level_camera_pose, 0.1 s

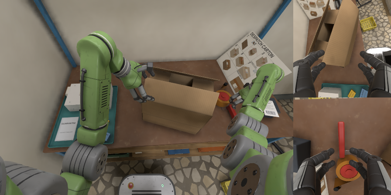R 539 680 423, 0 100 0, -100 0 -7, 38, tips 18 -27 147, 18 27 147, -18 26 147, -18 -27 146. L 6 422 346, 52 83 21, -3 26 -96, 90, tips 18 53 146, 18 -53 147, -18 -53 146, -18 53 147. Base. Head 0 55. Camera 784, 0 82 57, 100 0 0
R635670356500600500400500493038t500500500i500500500m500500500r500500500 L501605336552583521497526404090t500500500i500500500m500500500r500500500 B500500500 E500500

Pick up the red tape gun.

R635678356500600500400500493038t500501500 L501605336552583521497526404089t501500501
